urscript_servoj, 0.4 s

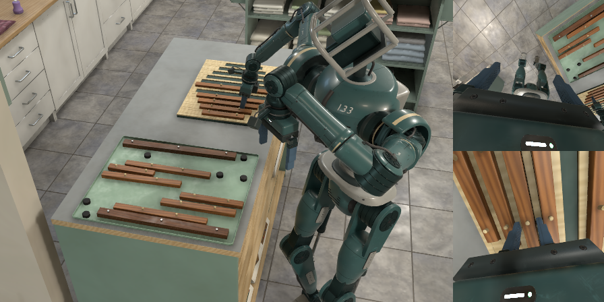R joints 71 134 -121 103 93 -32 8, 38 -631 32, 14 -13 -98, -68 -73 0, 32. L joints 115 31 -74 94 -64 115 -108, 398 123 446, 0 0 -100, 0 -100 0, 110. Torso joints 481. Base. Camera 1015 972 1297, -38 -68 -63, -87 49 -1
servoj([1.2337, 2.3359, -2.1170, 1.8022, 1.6276, -0.5660, 0.1380]) # right
rq_move(180) # right
servoj([2.0097, 0.5384, -1.2993, 1.6359, -1.1205, 2.0124, -1.8872]) # left
rq_move(0) # left
set_torso([0.481])
set_base([0.000, 0.000, 0.0000])

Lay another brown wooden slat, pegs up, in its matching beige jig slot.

servoj([1.1533, 2.3684, -1.9888, 1.8925, 1.6242, -0.6233, 0.2063]) # right
rq_move(173) # right
servoj([2.0090, 0.5368, -1.3002, 1.6335, -1.1217, 2.0124, -1.8885]) # left
